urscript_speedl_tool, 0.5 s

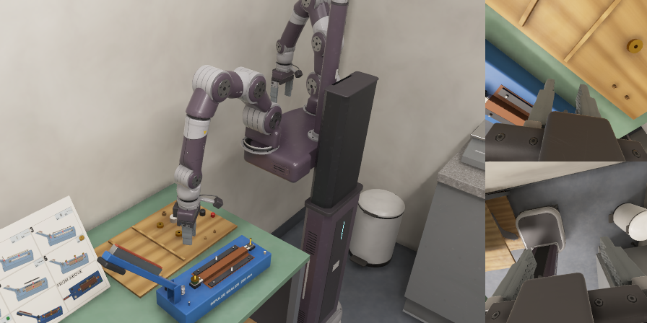R 206 874 2011, 0 100 0, 63 0 77, 94. L -117 1018 1233, 0 100 0, 16 0 99, 34. Base. Camera 1127, 2 51 86, 100 -5 0

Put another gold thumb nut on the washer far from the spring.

speedl(in_tool([0.001, 0.001, 0.000, 0.00, 0.00, 0.00]), a=5) # right
rq_move(0) # right
speedl(in_tool([0.055, 0.187, 0.032, 0.00, 0.00, -0.70]), a=5) # left
rq_move(164) # left
set_base([0.000, 0.000, 0.000])
